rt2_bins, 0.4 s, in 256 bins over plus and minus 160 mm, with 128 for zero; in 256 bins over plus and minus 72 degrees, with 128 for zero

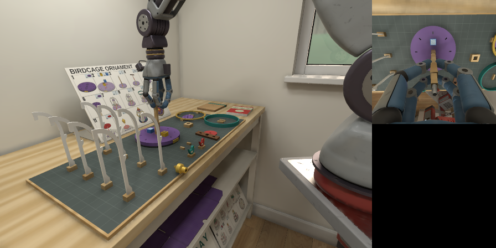R 700 -387 941, -1 -1 -100, -58 -82 2, 4, tips 18 -10 145, 18 10 146, -18 5 145, -18 -4 145. Base. Camera 641 311 1105, -4 -94 -33, -100 5 -2

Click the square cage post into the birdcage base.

0 128 128 122 128 128 128 255 128 128 128 128 128 128 128 128 128 128 128 128 128 128 128
